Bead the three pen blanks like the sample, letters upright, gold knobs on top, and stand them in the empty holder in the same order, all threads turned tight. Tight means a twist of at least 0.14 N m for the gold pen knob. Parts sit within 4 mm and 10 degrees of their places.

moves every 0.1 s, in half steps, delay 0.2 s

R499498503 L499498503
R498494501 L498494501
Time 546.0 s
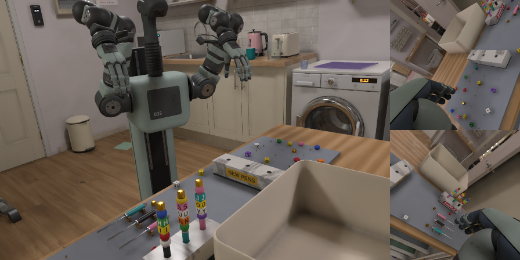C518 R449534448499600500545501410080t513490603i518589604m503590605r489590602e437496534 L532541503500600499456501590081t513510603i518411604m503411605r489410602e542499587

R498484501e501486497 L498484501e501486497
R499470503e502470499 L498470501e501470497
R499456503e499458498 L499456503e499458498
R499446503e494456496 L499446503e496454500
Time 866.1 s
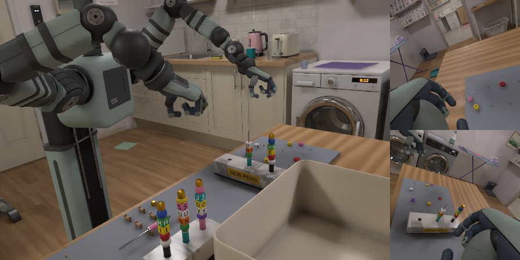C518 R494547416495594534599500514014t514521590i514557592m505537562r492534555e407514388 L554560502494592462403503522014t514479590i514442592m505464562r492466555e483479561

B500500533
B500500520
hold
hold
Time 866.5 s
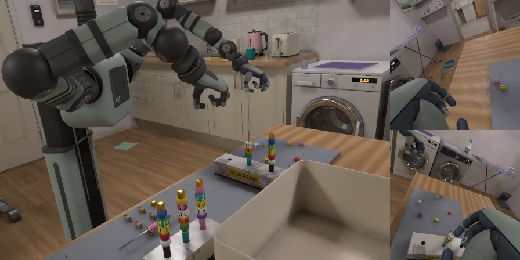C518 R507547430490594533596500528014t514521590i514557592m505537562r492534555e424514390 L555560523499592461400503508014t514479590i514442592m505464562r492466555e476479571

hold
hold
hold
R489504477497502499500 L485492525500508500500
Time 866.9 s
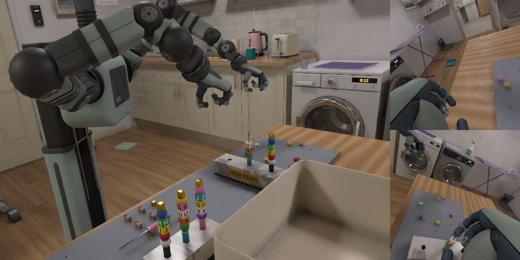C518 R507547431490594533596500529014t514521590i514557592m505537562r492534555e426514390 L554560525500592461400503507014t514479590i514442592m505464562r492466555e475479572

R478508444495502498500 L470484548502516499500
R465512413493504499500 L452474572502526499500
R457516392490506498500 L441468590503532501500
R453520385490506498500 L437466599503536501500
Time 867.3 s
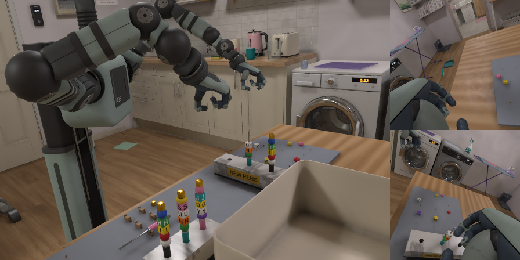C518 R506548425491594531596500528014t514521590i514557592m505537562r492534555e423515389 L552559530498592462401503513014t514479590i514442592m505464562r492466555e473477577

R453522380490506498500 L436466602504536503500
R455522379488506499500 L439468598504536503500
R456522377488506499500 L442470592503534501500
R457522379488506499500 L454478571503526501500
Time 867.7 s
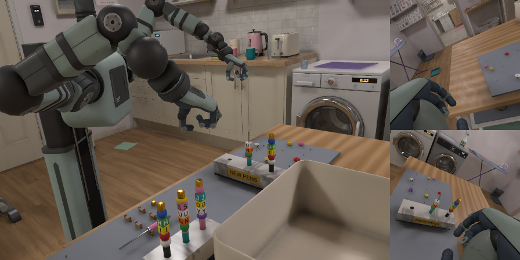C518 R497553400494596526597500524014t514521590i514557592m505537562r492534555e415521387 L538552550489593466407502537014t514479590i514442592m505464562r492466555e461475594

R454522378488506499500 L470484548503518501500
R454520378488506499500e512464507 L485492525
R456522377488506499500e526454512
R456524377488508499500e550454516
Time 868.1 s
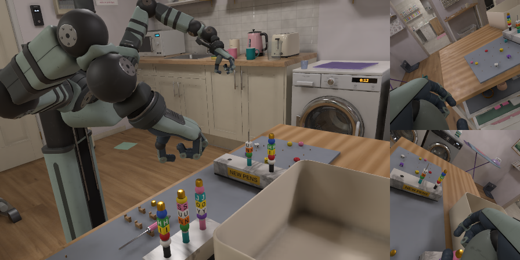C518 R488558374496598519598500520014t514521590i514557592m505537562r492534555e414521387 L528547565482594471416501554014t514479590i514442592m505464562r492466555e452475602

R456530381486508498500e566476517
R460550395486506498500e555516504
R466580416488504499500
R478606449491504500500
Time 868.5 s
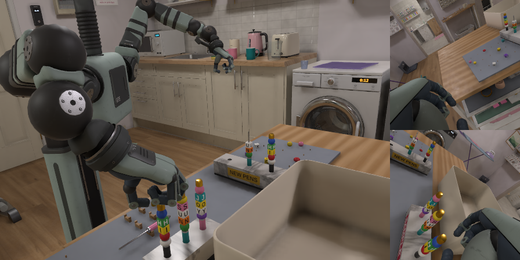C518 R479564347498599512599500514014t514521590i514557592m505537562r492534555e423513390 L528547566482594471416500555014t514479590i514442592m505464562r492466555e452475602

R490614478493504499500
R497594495 L497498504
R501562502
R502530504499502498500
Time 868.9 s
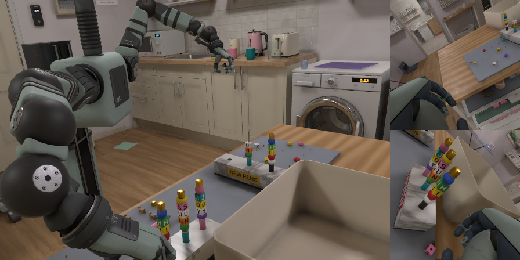C518 R474584335498600506599501512014t514521590i514557592m505537562r492534555e423524387 L528547565482594471416500555014t514479590i514442592m505464562r492466555e452475602

R500508504
hold
hold
hold
